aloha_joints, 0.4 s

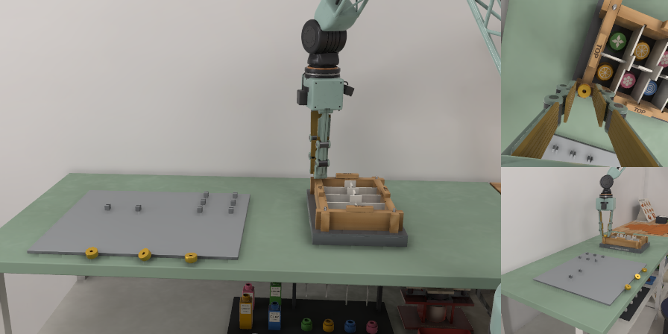R joints 20 30 110 0 40 -69, 688 -239 104, 0 0 -100, -76 65 0, 35. Torso joints 22. Base. Camera -93 950 530, 62 -73 -29, -76 -65 0
[0.349, 0.519, 1.920, 0.003, 0.702, -1.209, 0.20, 0.022, 0.000, 0.000, 0.000]

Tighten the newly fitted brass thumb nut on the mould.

[0.349, 0.519, 1.919, 0.003, 0.705, -1.859, 0.20, 0.022, 0.000, 0.000, 0.000]
